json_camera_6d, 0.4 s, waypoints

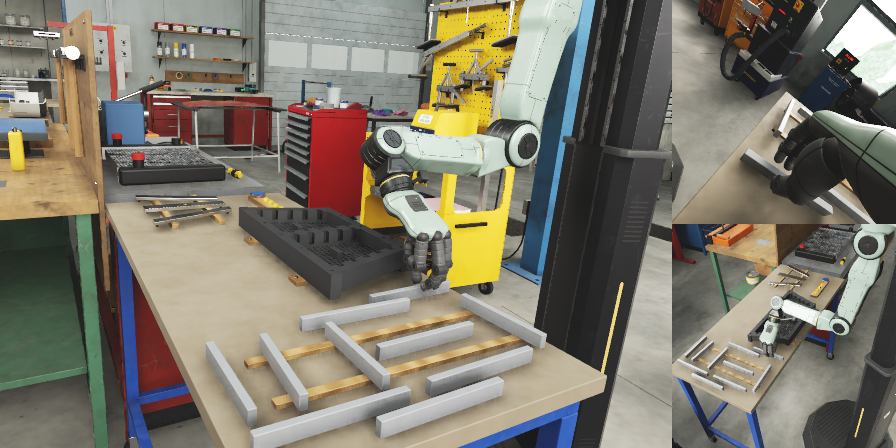R 165 101 986, -3 97 23, 51 21 -83, 18, tips 19 38 149, 31 75 150, 8 75 150, -13 48 80. Base. Camera 398, 5 -96 -28
{"arm": {"position": [0.165, 0.101, 0.986], "rotation": [0.858, -0.099, 0.505, 0.514, 0.214, -0.831], "gripper": 0.018, "thumb": [0.019, 0.038, 0.149], "index": [0.031, 0.075, 0.150], "middle": [0.008, 0.075, 0.150], "ring": [-0.013, 0.048, 0.080]}, "base": [0.000, 0.000, 0.000]}

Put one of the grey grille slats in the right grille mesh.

{"arm": {"position": [0.163, 0.111, 0.989], "rotation": [0.859, -0.095, 0.503, 0.511, 0.214, -0.832], "gripper": 0.005, "thumb": [0.020, 0.045, 0.149], "index": [0.031, 0.069, 0.150], "middle": [0.008, 0.067, 0.150], "ring": [-0.013, 0.048, 0.079]}, "base": [0.000, 0.000, 0.000]}
